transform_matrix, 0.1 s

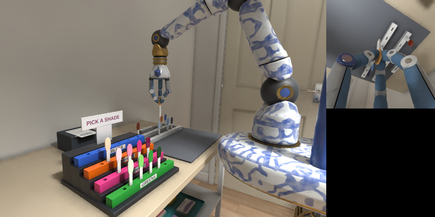R 498 63 209, -1 0 -100, 100 -2 -1, 0, tips 0 -10 146, 5 3 146, -6 3 146. Base. Camera 28 758 325, 53 -83 -18, -84 -55 3
matrix: 0.021 1.000 -0.008 0.498 1.000 -0.021 0.001 0.063 0.001 -0.008 -1.000 0.209; gripper: 0.000; thumb: 0.000 -0.010 0.146; index: 0.005 0.003 0.146; middle: -0.006 0.003 0.146
base: 0.000 0.000 0.000

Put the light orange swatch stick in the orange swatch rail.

matrix: 0.029 0.999 -0.019 0.484 1.000 -0.029 0.009 0.126 0.008 -0.019 -1.000 0.207; gripper: 0.015; thumb: 0.000 0.007 0.135; index: -0.018 -0.010 0.128; middle: 0.017 -0.009 0.129
